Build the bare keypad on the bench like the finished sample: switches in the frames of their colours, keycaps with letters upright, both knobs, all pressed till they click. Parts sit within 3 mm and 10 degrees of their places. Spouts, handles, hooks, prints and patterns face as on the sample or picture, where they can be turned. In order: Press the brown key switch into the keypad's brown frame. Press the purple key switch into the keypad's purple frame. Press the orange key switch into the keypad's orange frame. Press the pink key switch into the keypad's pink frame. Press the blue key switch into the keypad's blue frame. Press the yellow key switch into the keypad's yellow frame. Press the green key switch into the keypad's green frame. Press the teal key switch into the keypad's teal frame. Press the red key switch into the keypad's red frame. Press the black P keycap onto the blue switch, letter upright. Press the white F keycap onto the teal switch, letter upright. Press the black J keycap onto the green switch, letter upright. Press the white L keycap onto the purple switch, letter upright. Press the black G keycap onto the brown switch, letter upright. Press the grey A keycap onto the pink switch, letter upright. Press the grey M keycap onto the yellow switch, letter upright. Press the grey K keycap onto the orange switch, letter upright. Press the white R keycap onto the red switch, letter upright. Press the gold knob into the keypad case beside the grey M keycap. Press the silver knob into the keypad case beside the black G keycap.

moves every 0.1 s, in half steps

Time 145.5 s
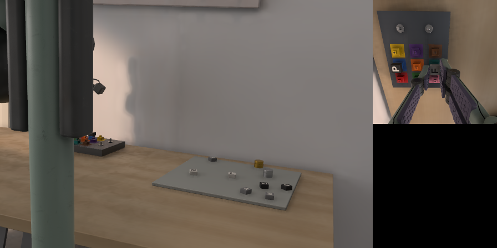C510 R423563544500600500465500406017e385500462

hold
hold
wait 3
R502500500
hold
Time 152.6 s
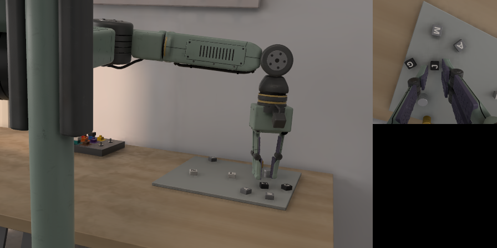C510 R547566477500600500400500497025e457499482

R500522500
R500524500
R500522500
R500516500
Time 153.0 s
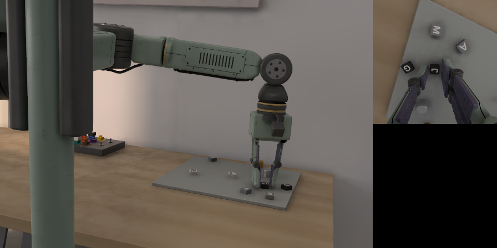C510 R547570477500600500400500498025e457502482

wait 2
R500500500
hold
R500500500500502500475
hold
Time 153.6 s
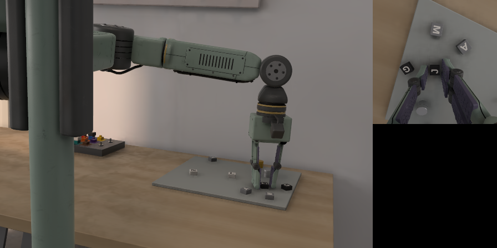C510 R547571477500600500400500499024e457502482

hold
hold
hold
hold
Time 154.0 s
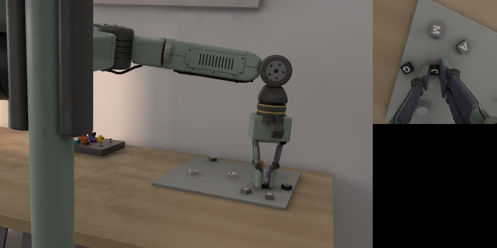C510 R547571477500600500400500499018e457502482

hold
hold
R500486500
R498470502
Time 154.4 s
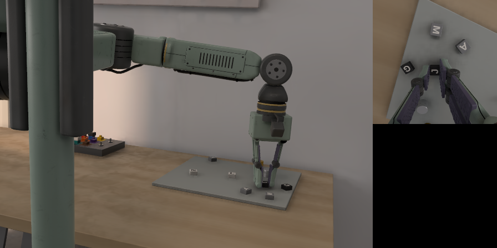C510 R547569477500600500400500499017e457502482

R489450507502496500500
R476446515500492500500
R452458530500486500500
R430480544500482500500e427498505
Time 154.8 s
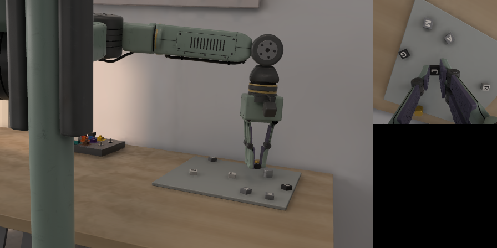C510 R540560481500600500400500492017e451497482

R410494555500476500500e413504503
R400500562498472502500e404502498
R393500565500472502500
R393500565500472502500
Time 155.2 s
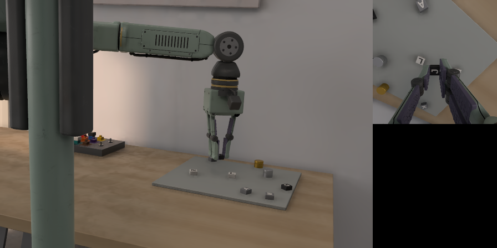C510 R522560492500600500403500476017e432497482

R393500567500472500500
R393500567500470500500
R393500567500470502500
R393500565500472502500
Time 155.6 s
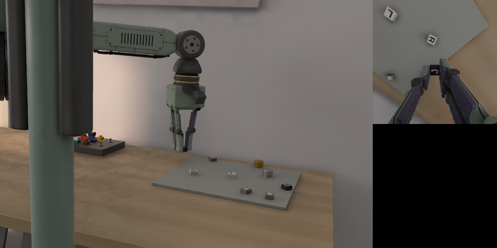C510 R497560508500600500411500454017e414497478

R393500565500472502500
R391500567502470500500
R391500567502470500500
R393502565500472500500
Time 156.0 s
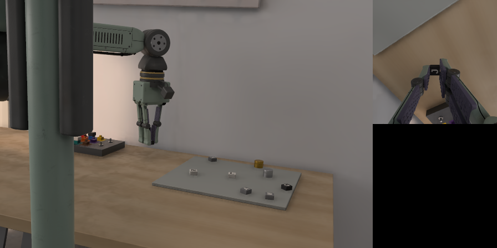C510 R475560522501600500423500436017e401497472

R393502567500472502500
R393500567500472502500
R393498565502472500500
R393500567502470500500
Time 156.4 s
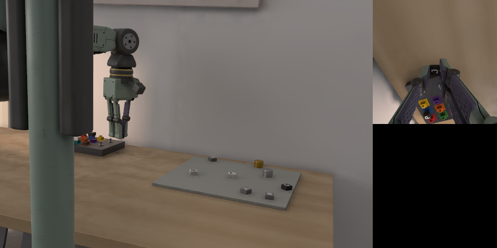C510 R452560535500600500437500422017e394497468

R391500567502470500500
R397500566500472502500
R397502564500472502500
R404504561502474502500
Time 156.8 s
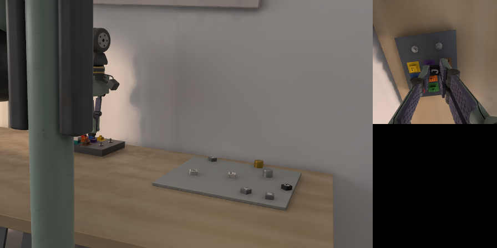C510 R431560549500600499455499411017e393498467

R417510552502478500500
R441514539502484500500
R465516524502490502500
R485512510502496502500
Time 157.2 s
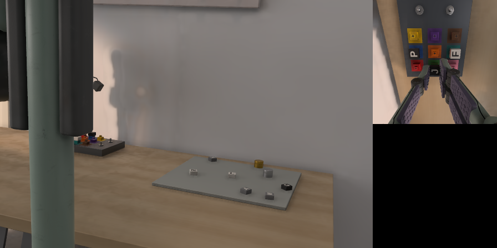C510 R419563556500600500464500407017e395501469

hold
hold
R502500500
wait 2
R502504500
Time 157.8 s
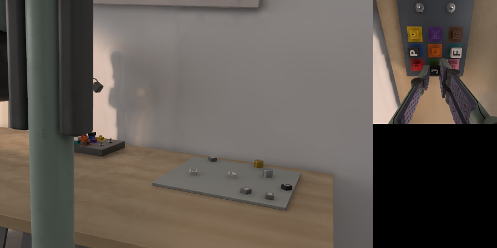C510 R419563556500600500464500407017e395501469

R502506500
R500508500
R500508500
R500510500
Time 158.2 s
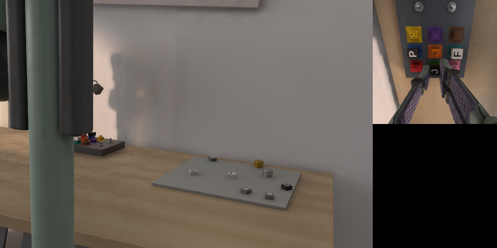C510 R419565556500600500464500407017e395502469

R500510500
hold
hold
R500508500
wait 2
R500514500
R500518500
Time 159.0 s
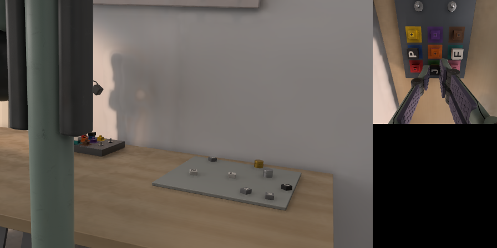C510 R419565556500600500464500407017e395502469

R500524500
R500530500
hold
hold
R500518502
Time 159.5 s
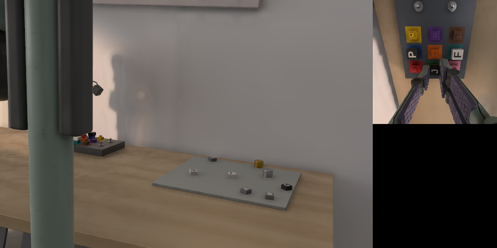C510 R419565556500600501464501407017e395502469

R500510502
R500502502
R500498500
R500496502
